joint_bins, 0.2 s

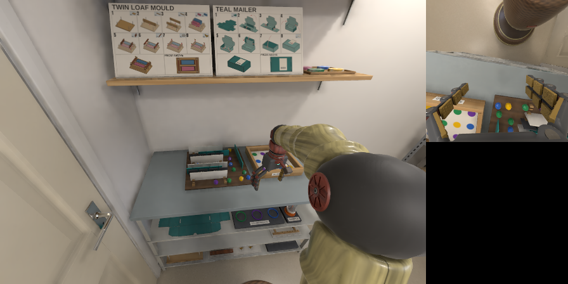R joints 31 -4 19 101 0 64 -31, 436 -243 135, 0 0 -100, 0 100 0, 132. Torso joints 36. Base. Camera 58 162 707, 79 -26 -56, -31 -95 0

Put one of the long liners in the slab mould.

128 128 128 128 128 128 128 255 128 159 113 128
